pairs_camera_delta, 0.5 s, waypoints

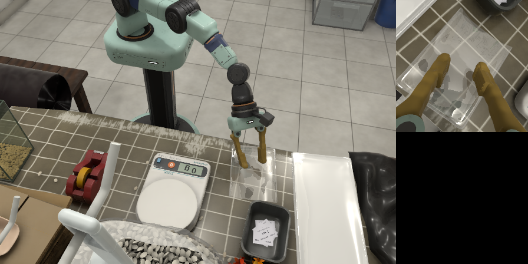R 142 72 843, 19 96 21, -95 23 -20, 35. Camera 737, 1 -63 -77

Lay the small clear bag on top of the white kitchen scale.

position x=+0 y=+14 z=+17
